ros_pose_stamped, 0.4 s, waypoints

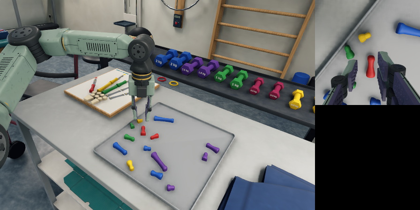R 670 -94 70, 0 0 -100, 66 -75 0, 30. Base. Camera 212 -480 511, 68 47 -55, 59 -80 5
pose: {position: {x: 0.6698, y: -0.0941, z: 0.0701}, orientation: {x: -0.936, y: -0.352, z: -0.002, w: 0.001}}
gripper: {position: 0.0298}
base: {forward: 0.0000, left: 0.0000, turn_left: 0.000}

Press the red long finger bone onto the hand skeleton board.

pose: {position: {x: 0.6597, y: -0.1132, z: 0.0568}, orientation: {x: -0.928, y: -0.374, z: -0.001, w: -0.001}}
base: {forward: 0.0005, left: 0.0003, turn_left: 0.000}
